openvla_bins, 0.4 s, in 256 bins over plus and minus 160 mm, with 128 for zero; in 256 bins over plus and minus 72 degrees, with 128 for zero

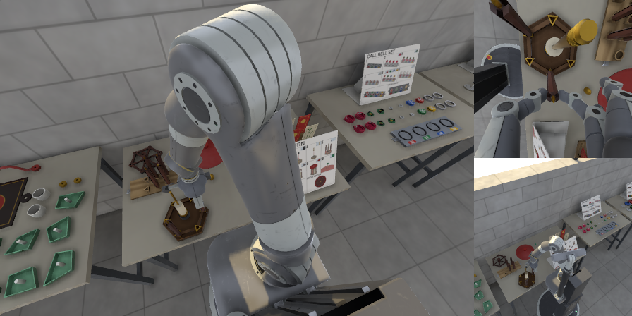R -159 150 783, -3 53 85, -33 -80 49, 16, tips 0 -21 175, 30 95 177, 0 18 177, -30 94 176. Base. Camera 1681, 0 -58 -81

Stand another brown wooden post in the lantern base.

128 129 130 128 128 128 35 128 112 133 128 128 128 128 150 136 128 128 128 128 128 128
